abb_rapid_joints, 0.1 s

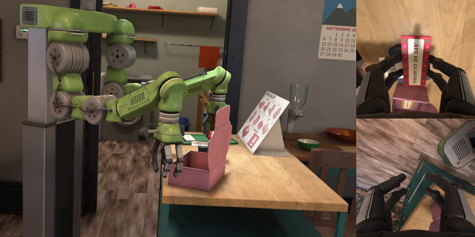R joints 17 4 77 37 73 -162 -84, 534 -331 975, 0 0 -100, -77 64 1, 39, tips 18 -28 146, 18 28 147, -18 28 147, -18 -28 147. L joints 11 -8 93 28 60 -149 -120, 517 286 967, 0 1 -100, 98 20 0, 49, tips 18 32 146, 18 -33 146, -18 -33 146, -18 32 146. Torso joints 693. Base. Camera 976 -1470 1364, -34 92 -18, 93 35 6
T_ROB_R: MoveAbsJ [16.6,4.0,76.6,36.8,72.6,-161.9,-84.2], vmax, fine, tool0;
T_ROB_R: g_MoveTo 39.1;
T_ROB_R: Set_thumb [18.5,-27.6,146.3];
T_ROB_R: Set_index [18.4,27.5,146.7];
T_ROB_R: Set_middle [-18.4,27.7,146.6];
T_ROB_R: Set_ring [-18.4,-27.7,146.6];
T_ROB_L: MoveAbsJ [11.2,-7.8,92.6,28.3,60.0,-148.5,-119.6], vmax, fine, tool0;
T_ROB_L: g_MoveTo 49.1;
T_ROB_L: Set_thumb [18.4,31.9,146.3];
T_ROB_L: Set_index [18.4,-33.3,146.4];
T_ROB_L: Set_middle [-18.4,-33.5,146.5];
T_ROB_L: Set_ring [-18.4,31.8,146.1];
Set_torso [693.0];
Set_base [0.0,0.0,0.0];

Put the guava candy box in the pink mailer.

T_ROB_R: g_MoveTo 39.5;
T_ROB_R: Set_thumb [18.5,-28.2,146.7];
T_ROB_R: Set_index [18.4,27.9,146.8];
T_ROB_R: Set_middle [-18.4,28.0,146.7];
T_ROB_R: Set_ring [-18.4,-28.2,146.8];
T_ROB_L: MoveAbsJ [5.1,-7.6,93.5,26.6,60.1,-148.1,-117.2], vmax, fine, tool0;
T_ROB_L: g_MoveTo 34.2;
T_ROB_L: Set_thumb [18.4,19.9,143.5];
T_ROB_L: Set_index [18.4,-15.8,142.4];
T_ROB_L: Set_middle [-18.4,-16.7,142.8];
T_ROB_L: Set_ring [-18.4,15.9,142.4];
Set_base [0.0,-0.1,0.0];
